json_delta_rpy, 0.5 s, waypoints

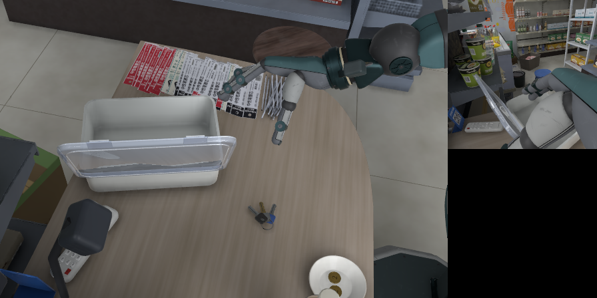R 584 108 317, 45 57 -69, 83 -56 8, 96, tips 15 -12 123, 21 106 124, 4 106 125. Camera 556 653 871, 8 -64 -76, -98 -19 6

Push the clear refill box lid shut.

{"arm": {"position": {"x": 5.1, "y": -54.9, "z": -74.8}, "rotation": {"roll": 21.0, "pitch": 2.8, "yaw": -17.5}, "thumb": {"thumb_x": 0.0, "thumb_y": 0.1, "thumb_z": 0.0}, "index": {"index_x": 0.0, "index_y": -0.1, "index_z": 0.0}}}
